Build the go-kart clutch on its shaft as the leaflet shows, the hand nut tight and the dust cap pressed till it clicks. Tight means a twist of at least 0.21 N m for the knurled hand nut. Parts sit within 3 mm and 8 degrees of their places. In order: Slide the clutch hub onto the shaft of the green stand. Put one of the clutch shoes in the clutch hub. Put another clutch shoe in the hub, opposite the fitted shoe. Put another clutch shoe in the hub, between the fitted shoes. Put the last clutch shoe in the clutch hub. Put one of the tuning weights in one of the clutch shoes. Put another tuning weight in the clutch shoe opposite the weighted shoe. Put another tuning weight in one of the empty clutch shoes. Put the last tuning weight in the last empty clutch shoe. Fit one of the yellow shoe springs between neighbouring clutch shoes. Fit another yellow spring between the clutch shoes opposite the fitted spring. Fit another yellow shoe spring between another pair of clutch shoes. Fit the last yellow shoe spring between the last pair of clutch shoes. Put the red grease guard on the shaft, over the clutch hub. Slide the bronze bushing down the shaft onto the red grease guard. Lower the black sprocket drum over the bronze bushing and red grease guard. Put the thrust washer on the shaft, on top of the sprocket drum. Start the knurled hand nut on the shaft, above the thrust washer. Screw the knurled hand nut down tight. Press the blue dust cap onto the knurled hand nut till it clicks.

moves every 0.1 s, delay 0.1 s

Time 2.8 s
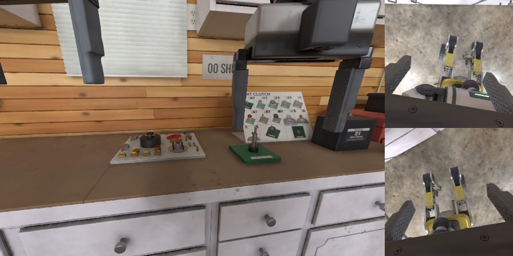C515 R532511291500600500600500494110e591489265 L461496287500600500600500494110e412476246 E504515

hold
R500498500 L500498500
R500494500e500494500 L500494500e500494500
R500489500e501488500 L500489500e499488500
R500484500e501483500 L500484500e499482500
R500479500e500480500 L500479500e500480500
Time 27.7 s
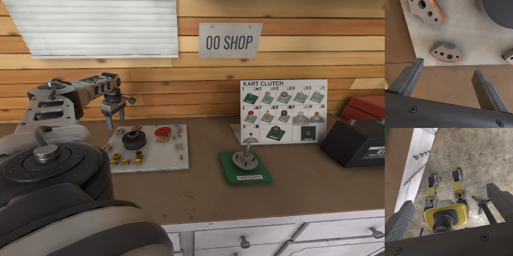C533 R574502250500600500564500423110e595481190 L408591400483598504478500402074e422531326 E550533

hold
L500506502
L500513504
L500518505
L499520503
L500518501
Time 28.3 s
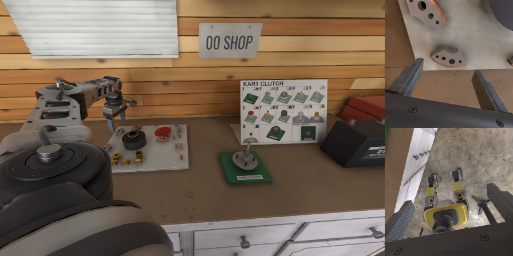C533 R574502250500600500564500423110e594481190 L408597402483598504478500402074e425533329 E550533

L500513500
L500507500
L500503500
hold
hold
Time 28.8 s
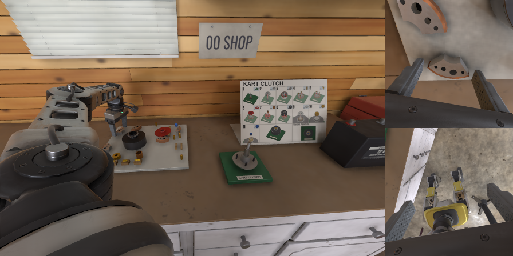C533 R574502250500600500564500423110e594481190 L408602402483598504478500402074e426534329 E550533

L500500500500500500460
L500500500500500500460
L500500500500500500460
L500499500500500500490
L500499500500500500490
L500496500500500500490
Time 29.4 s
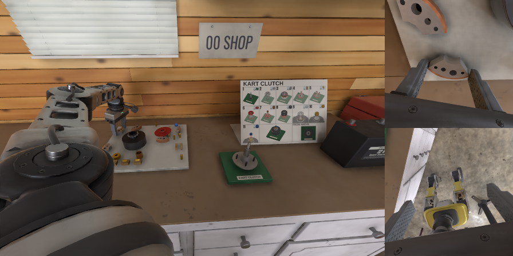C533 R574502250500600500564500423110e594481190 L408602402483598504478500402062e426534329 E550533

L500491500
L500486500
L500483500
L500484500
L500487500
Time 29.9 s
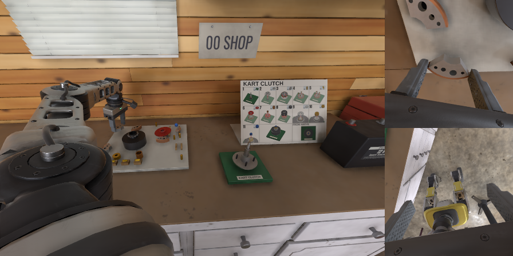C533 R574502250500600500564500423110e594481190 L408594402483598504478500402062e425532328 E550533

L500493500
L500498500
hold
hold
L500491500
L502480499500501499500
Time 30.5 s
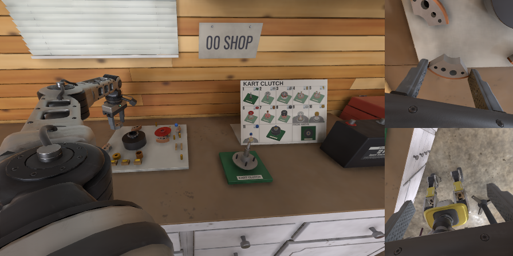C533 R574502250500600500564500423110e595481190 L408591402483598504478500402062e425532328 E550533

L511468497500503499500
L521461493500505500500
L535466488500509500500
L548477484499512499500
L555487482499514499500
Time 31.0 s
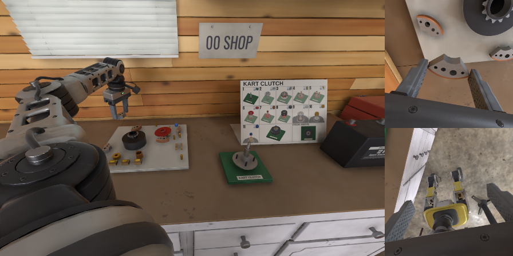C533 R574502250500600500564500423110e595481190 L423575397484599506465500406062e419530323 E550533

L558493480499515498500
L559495480498515498500
L559495480498515499500
L560496480499515499500
L560496480499515499500
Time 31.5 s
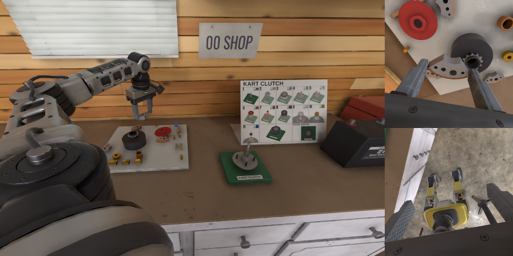C533 R574502250500600500564500423110e594481190 L454571386488599509441500420062e419529324 E550533

L560495480499515499500
L559495480500515499500
L559495480500515499500e523500516
Re500498499 L559495480500515499500e528497517
L559495481500515500500e532497517
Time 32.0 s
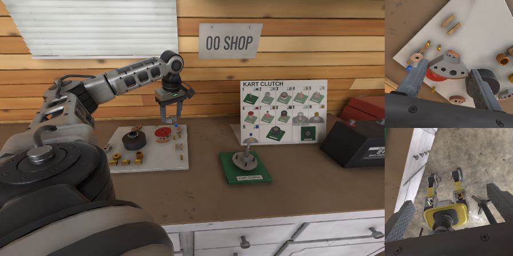C533 R573503250500600500564500423110e595481190 L487569375492599512420500440062e431530333 E550533

L558494481500515500500e535498517
L558495480500515500500e539498516
L558495480501515499500e542496514
L558495481501515500500e542495511
L557495481501514500500
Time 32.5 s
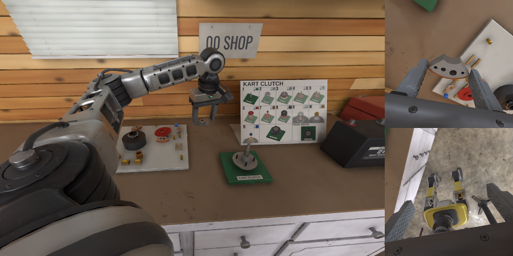C533 R574502250500600500564500423110e594481190 L519566365495599515406500465062e453528341 E550533

L555496481501514500500
L553499482501514500500
L550503484501513500500
L544509485501511500500
L530520490501507500500
